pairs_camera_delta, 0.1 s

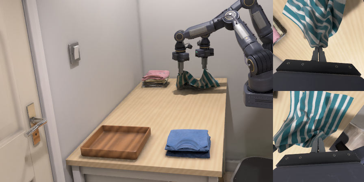R 444 -156 2092, 5 95 29, 95 -14 27, 2. L 282 -126 2029, 6 95 30, 55 22 -80, 3. Base. Camera 634, -8 -96 -28

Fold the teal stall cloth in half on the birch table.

R: position x=-12 y=-14 z=-11 rotation rx=+0.0 ry=-5.4 rz=-1.1 | L: position x=-10 y=-9 z=-28 rotation rx=-0.4 ry=-4.4 rz=-0.8 grip=-1 | base forward=+0 left=+0 turn_left=+0.0
